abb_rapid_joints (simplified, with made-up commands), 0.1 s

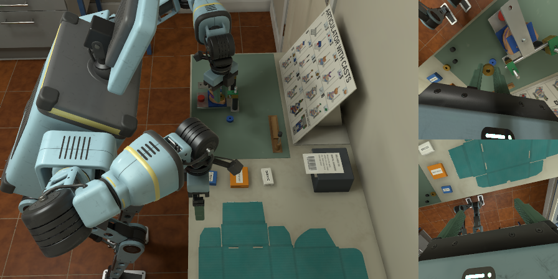R joints 25 127 28 119 131 -87 40, 375 -328 278, 0 0 -100, 0 -100 0, 110. L joints 136 40 -96 116 -79 88 29, 446 149 124, 0 0 -100, 74 68 0, 23. Torso joints 344. Base. Camera 397 -911 1206, 0 63 -78, 100 -2 -1
T_ROB_R: MoveAbsJ [25.3,127.4,28.3,119.4,131.5,-86.9,39.9], v10, fine, tool0;
T_ROB_R: g_MoveTo 110.0;
T_ROB_L: MoveAbsJ [135.7,39.6,-96.1,116.4,-78.9,87.6,28.7], v10, fine, tool0;
T_ROB_L: g_MoveTo 23.5;
Set_torso [343.8];
Set_base [0.0,0.0,0.0];

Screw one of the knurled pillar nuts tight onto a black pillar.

T_ROB_R: MoveAbsJ [25.3,127.4,28.3,119.3,131.5,-87.0,39.8], v10, fine, tool0;
T_ROB_L: MoveAbsJ [137.4,42.8,-96.6,115.0,-77.5,89.1,43.1], v200, fine, tool0;
T_ROB_L: g_MoveTo 17.6;
Set_base [0.0,0.1,0.0];
